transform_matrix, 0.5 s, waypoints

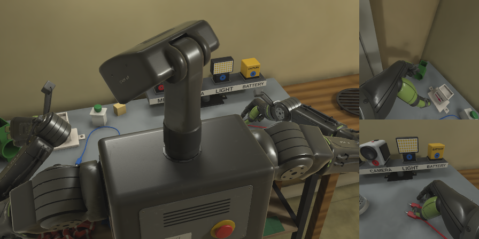R 542 -370 21, 28 54 -79, 91 -41 4, 11, tips 15 29 124, 16 66 126, 6 43 74, -10 40 66, -21 39 60. L 481 288 193, 74 -20 -64, -26 -97 -1, 82, tips 15 2 124, 21 -95 126, 4 -95 126, -12 -96 122, -28 -96 106. Base. Camera -517 158 926, 76 -22 -61, -28 -96 0
right matrix: 0.306 0.910 0.281 0.542 0.730 -0.414 0.544 -0.370 0.611 0.038 -0.790 0.021; gripper: 0.011; thumb: 0.015 0.029 0.124; index: 0.016 0.066 0.126; middle: 0.006 0.043 0.074; ring: -0.010 0.040 0.066; little: -0.021 0.039 0.060
left matrix: 0.616 -0.262 0.743 0.481 -0.172 -0.965 -0.198 0.288 0.769 -0.006 -0.640 0.193; gripper: 0.082; thumb: 0.015 0.002 0.124; index: 0.021 -0.095 0.126; middle: 0.004 -0.095 0.126; ring: -0.012 -0.096 0.122; little: -0.028 -0.096 0.106
base: 0.000 0.000 0.000

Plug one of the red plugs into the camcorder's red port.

right matrix: 0.306 0.909 0.282 0.540 0.730 -0.415 0.544 -0.370 0.611 0.039 -0.790 0.013; gripper: 0.007; thumb: 0.015 0.028 0.124; index: 0.015 0.064 0.125; middle: 0.006 0.043 0.075
left matrix: 0.616 -0.262 0.743 0.481 -0.171 -0.965 -0.199 0.288 0.769 -0.005 -0.639 0.194; index: 0.021 -0.096 0.125; ring: -0.013 -0.096 0.122; little: -0.028 -0.096 0.107
